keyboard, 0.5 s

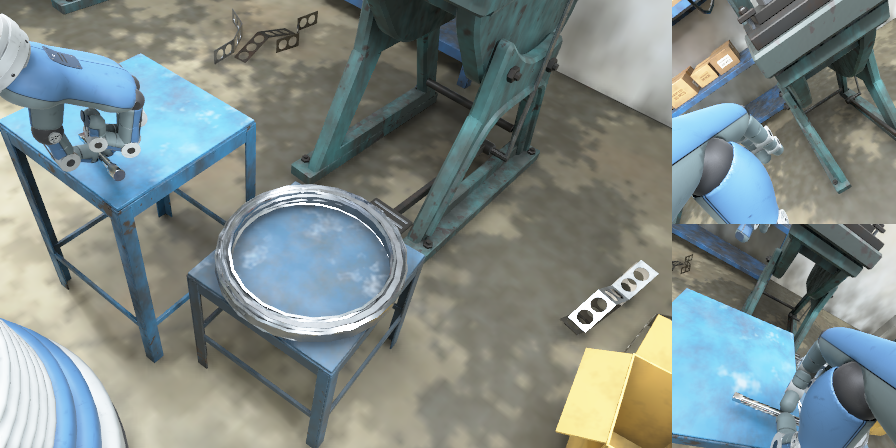R -282 597 650, 0 100 0, 81 0 58, 0, tips 30 61 175, 33 89 178, 11 72 102, -19 69 90. L -184 469 1035, 0 100 0, -67 0 -74, 154, tips 26 17 196, 37 -167 198, 7 -168 200, -22 -169 194. Camera 1094, 8 73 68, 99 -11 0

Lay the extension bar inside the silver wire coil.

R> r10 thumb -1 1 -1 index 0 -1 0
